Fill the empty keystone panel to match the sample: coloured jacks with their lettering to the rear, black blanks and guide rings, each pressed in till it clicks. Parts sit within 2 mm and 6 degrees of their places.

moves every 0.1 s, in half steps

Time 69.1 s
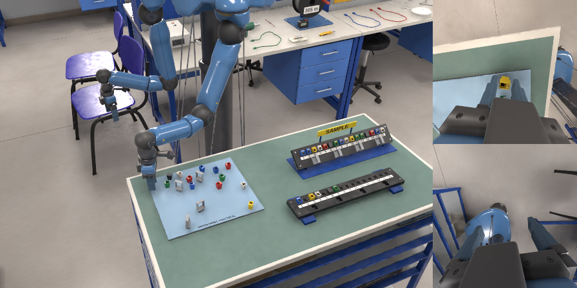C539 R356794674500600500447500585094e431754691 L428783531500600500494500600032e478739591

hold
hold
hold
L500496500
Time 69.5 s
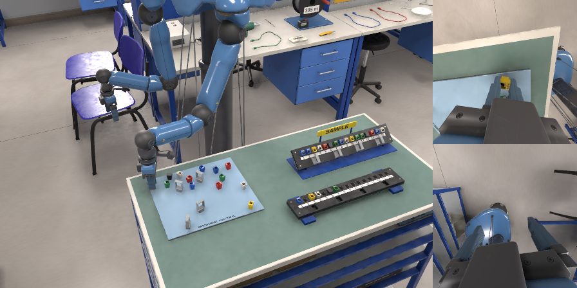C539 R356794674500600500447500585094e431754691 L428783531500600500494500600020e478739591

L500492500
L498480500493500505500
L500468498486500510500
L511458496483500513500
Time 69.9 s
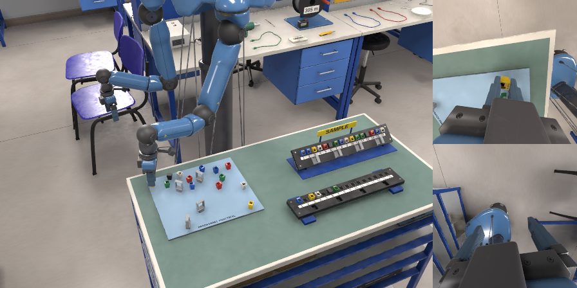C539 R356794674500600500447500585094e431754691 L428777531495600493494507600020e480741593

L529452495483498513500
L558452494484496511500
L587456494484496509500
L611466494487494504500
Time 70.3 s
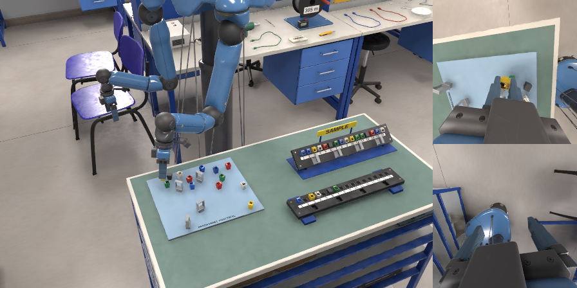C539 R356794674500600500447500585094e431754691 L443767529487597480491518598020e489746599

L627478495490494500500
L633490494494494497500
L633498494495492493500
L635504496498492491500
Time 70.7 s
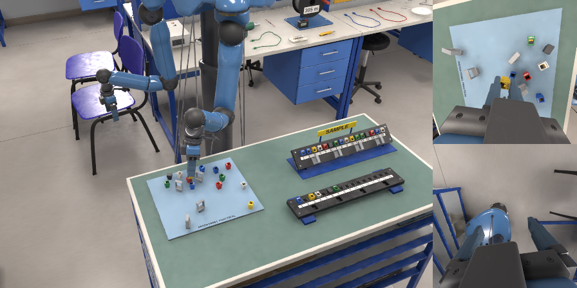C539 R356794674500600500447500585094e431754691 L468765528489596475487523596020e500751605

L635510496498492491500
L635514496498492491500
L635516496500492490500
L637516497502492490500
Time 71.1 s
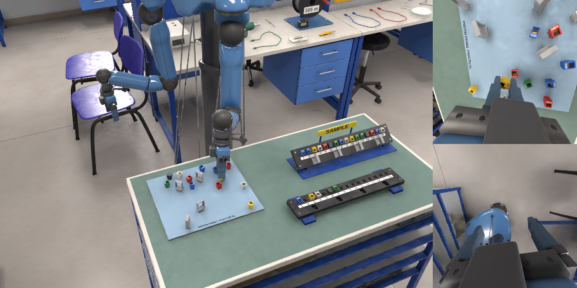C539 R356794674500600500447500585094e431754691 L501768527497596474482525595020e508752611

L636516499504492491500
L635516498504492491500
L635516498506492491500
L636514499508492491500
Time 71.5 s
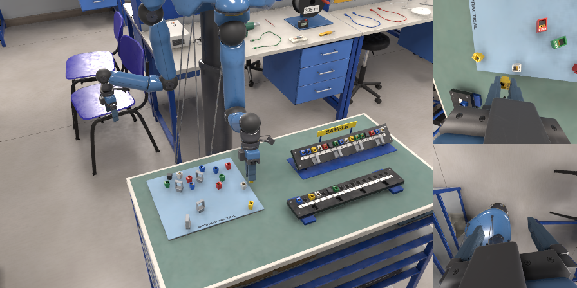C539 R356794674500600500447500585094e431754691 L530771527503597477478523595020e514752610

L636512499507492493500
L635512498509494496500
L635510498509494496500
L635508498511492498500
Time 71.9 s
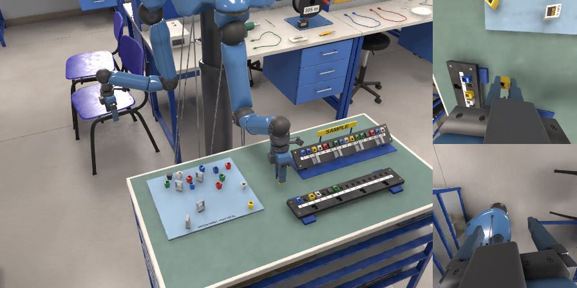C539 R356794674500600500447500585094e431754691 L559773527507598483474518595020e523750603

L634506500512492500500
L634504500512494502500
L632502500513494504500
L632500500513494504500
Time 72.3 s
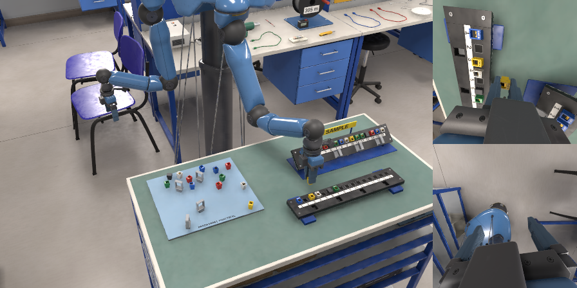C539 R356794674500600500447500585094e431754691 L584774527505600492469509595020e538742593

L632500500511494504500
L632500500509494506500
L628498501507494505500
L610496500504494503500
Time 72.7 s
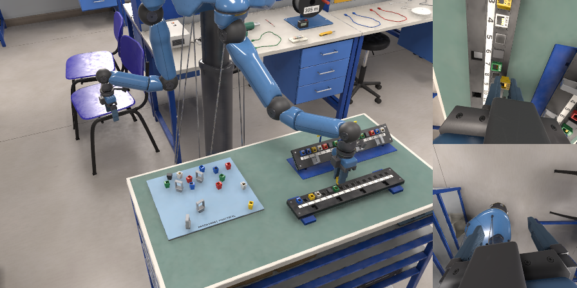C539 R356794674500600500447500585094e431754691 L612774527500600500465500594020e557727583

L587496500
L559496499500498498500
L535496498
L514498501500498500500
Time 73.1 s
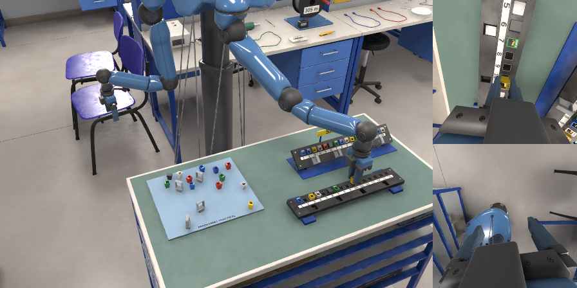C539 R356794674500600500447500585094e431754692 L627774527500600500463500593020e567715580

L504500501
hold
hold
hold
L500504500
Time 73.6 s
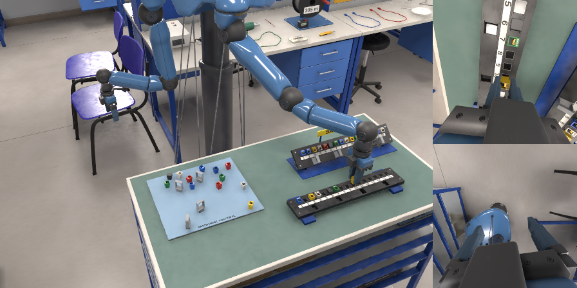C539 R356794674500600500447500585094e431754692 L627774527500600500462500593020e567714580

L500508500
L500510500
L500510500
L498510500
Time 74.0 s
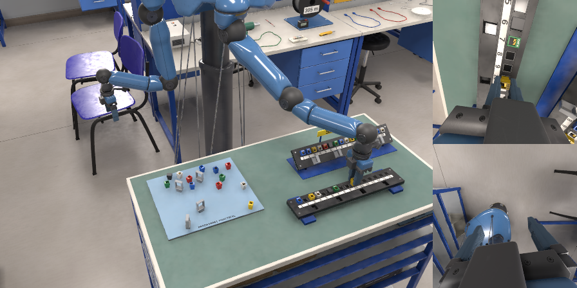C539 R356794674500600500447500585094e431754691 L627776527500600500462500593020e567714580

L498510500
L500512500
L500514500
L500512500
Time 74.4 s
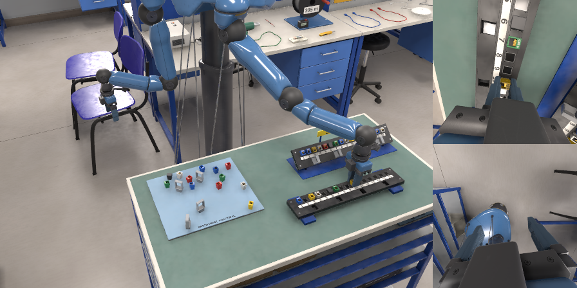C539 R356794674500600500447500585094e431754692 L627779527500600500462500593020e567714580

L500510500
L500510500
L500516500
L500520500500500500500
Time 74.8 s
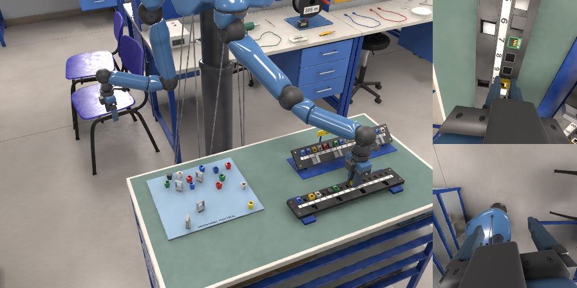C539 R355794674500600500447500585094e431754692 L627779527500600500462500593020e568713579

L500526500
L500530500
L502504498
hold
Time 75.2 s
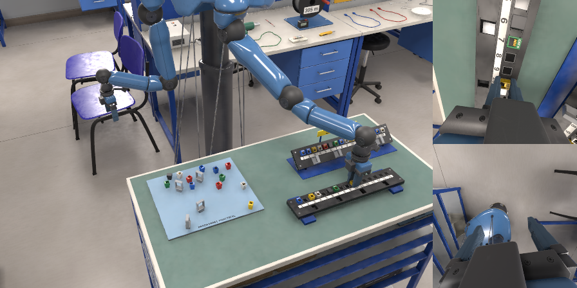C539 R355794674500600500447500585094e431754692 L627780527500600500462500593020e568713579

hold
hold
hold
hold
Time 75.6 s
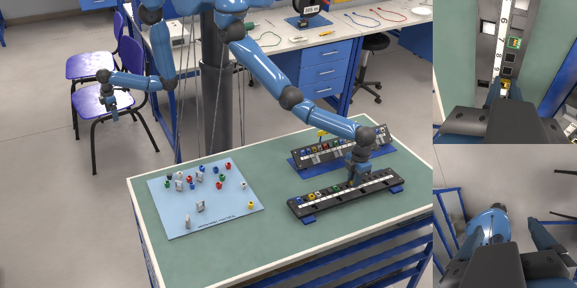C539 R355794674500600500447500585094e431754692 L627780527500600500462500593020e568713579

L500498498
L500496500
L500494500
hold
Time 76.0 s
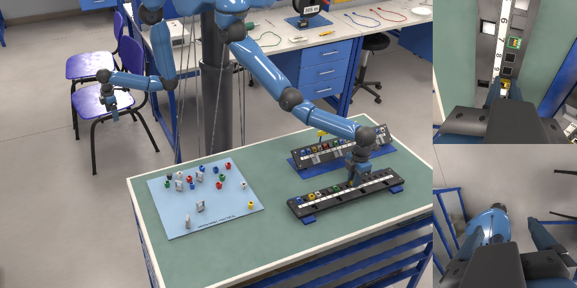C539 R356793674500600500447500585094e431754691 L627780527500600500462500593020e567714580

hold
L500498502
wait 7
L500498500500500500510
hold
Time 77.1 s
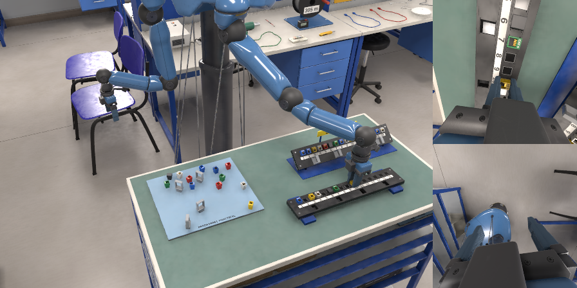C539 R356794674500600500447500585094e431754691 L627780527500600500462500593020e567714580

hold
hold
hold
hold
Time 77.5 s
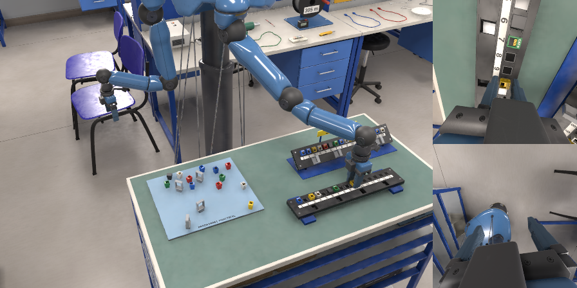C539 R356794674500600500447500585094e431754692 L627779527500600500462500593030e567714580

L500496502
L500478500
L496464497
L485464495
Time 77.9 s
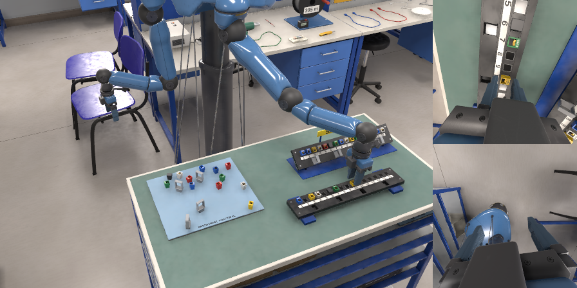C539 R356794674500600500447500585094e431754692 L626774526500600500462500593030e567714580

L467472492500502500513
L442480483500504500500
L415488476500506500500
L394492470500508500500
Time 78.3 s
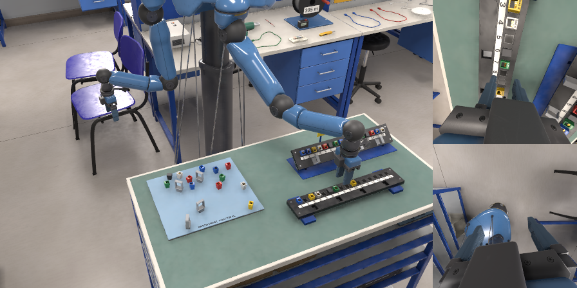C539 R356793674500600500447500585094e431754692 L611770522501600499466501594042e559722580

L380494466500508500500
L376498465500508500500
L376500465500510500500
L376502465498510500500
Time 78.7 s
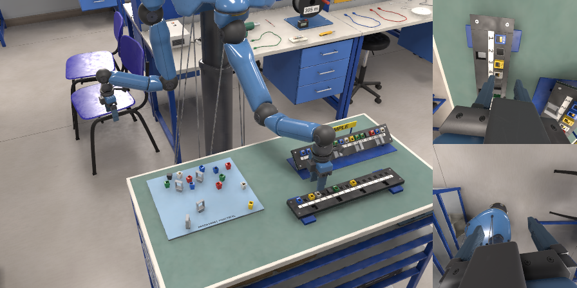C539 R356794674500600500447500585094e431754692 L584770515502600499472502596043e544732580

L377502463498508502500
L379502463498508502500
L378502465498510500500
L376502465498510500500
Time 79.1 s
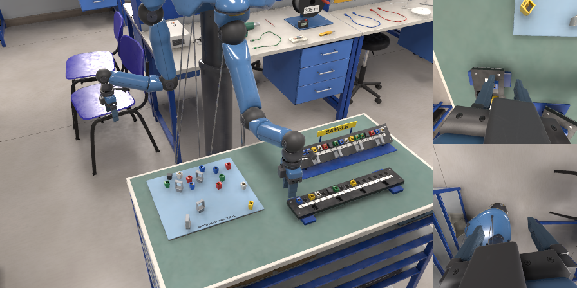C539 R356794674500600500447500585094e431754692 L557770507502600497479504598043e531736580

L376500465498508502500
L376502465500508502500
L378500465502508502500
L378498465502508502500
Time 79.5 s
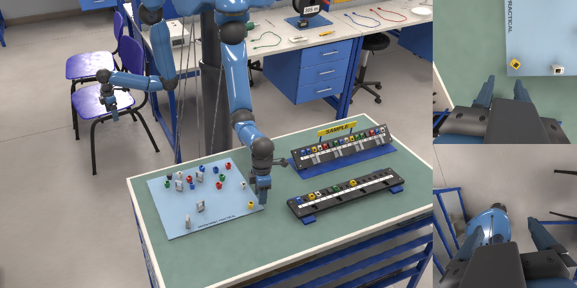C539 R356794674500600500447500585094e431754692 L530770499501600497485503599043e520736577

L378498467504510503500
L378498465504510503500
L378498465502508500500
L376496465502508500500
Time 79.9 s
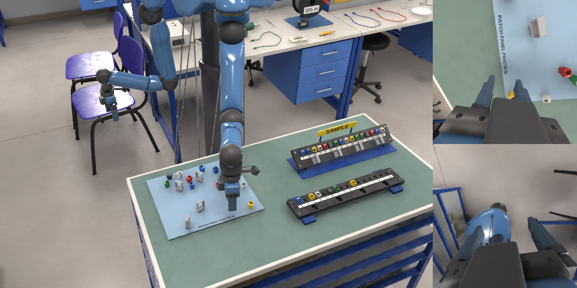C539 R356794674500600500447500585094e431754691 L503770491501600499492501600043e509732570

L376494465502508500500
L378494465500508502500
L382496468498508502500
L401496474498508502500
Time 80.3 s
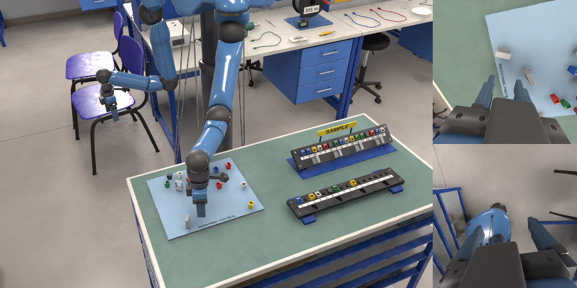C539 R356794674500600500447500585094e431754691 L477769484501600500498500600043e496722562

L425494478500506502500
L452494485500504500500
L471496491
L489498496
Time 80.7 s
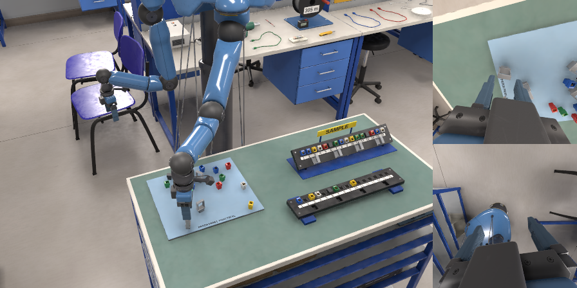C539 R356794674500600500447500585094e431754692 L467769481501600500500500600043e489715558

L496498499
hold
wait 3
L502500500
hold
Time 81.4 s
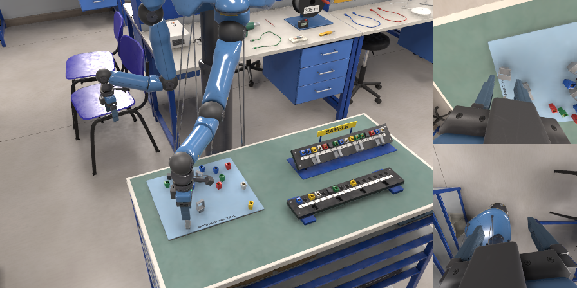C539 R356794674500600500447500585094e431754692 L467769481501600500500500600043e489715558

L502500500
hold
hold
L500502500
L500516500
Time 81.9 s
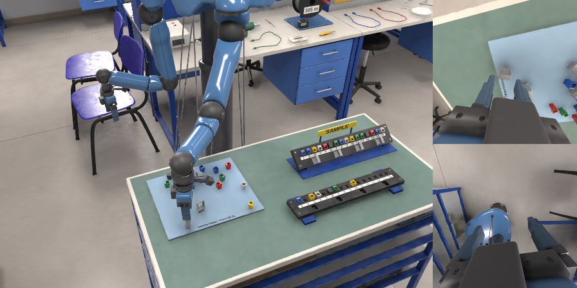C539 R356794674500600500447500585094e431754691 L467769481501600500500500600043e489715558

L500532500500502502500
L500536498
L500532498
L500520500
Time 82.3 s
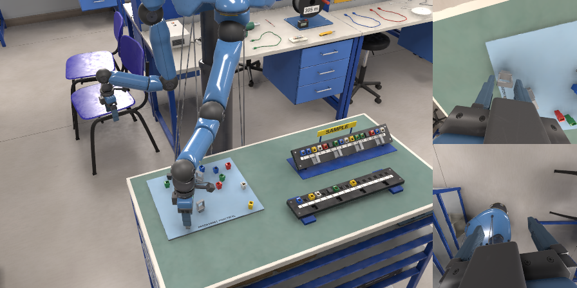C539 R356794674500600500447500585094e431754691 L467777481500600500501500600043e490715558

L500512502500500500460
L500506502500500500460
L500500500500500500460
hold
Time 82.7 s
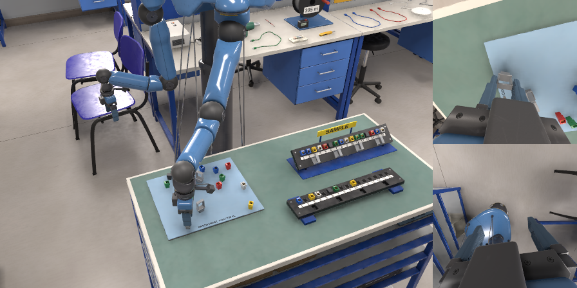C539 R356794674500600500447500585094e431754691 L467778481500600500501500600033e490715558

L500500500500500500467
L500500500
hold
L500496500
L500494500
